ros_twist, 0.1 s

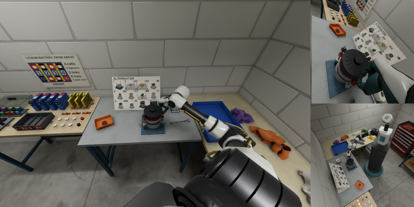R 461 -426 182, 1 1 -100, 99 13 1, 1, tips 15 35 124, 16 56 125, 6 45 63, -10 43 56, -22 41 51. Base. Head -37 41. Camera 59 -56 733, 60 -45 -66, -60 -80 0

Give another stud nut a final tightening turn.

twist: {linear: {x: 0.000, y: 0.000, z: 0.000}, angular: {x: 0.00, y: 0.00, z: -0.16}}
gripper: {position: 0.000}
thumb: {thumb_x: 0.000, thumb_y: 0.000, thumb_z: 0.000}
index: {index_x: 0.000, index_y: 0.000, index_z: 0.000}
middle: {middle_x: 0.000, middle_y: 0.000, middle_z: 0.000}
ring: {ring_x: 0.000, ring_y: 0.000, ring_z: 0.000}
little: {little_x: 0.000, little_y: 0.000, little_z: 0.000}
cmd_vel: {linear: {x: 0.000, y: 0.000}, angular: {z: 0.00}}
head: {pan: 0.00, tilt: 0.00}
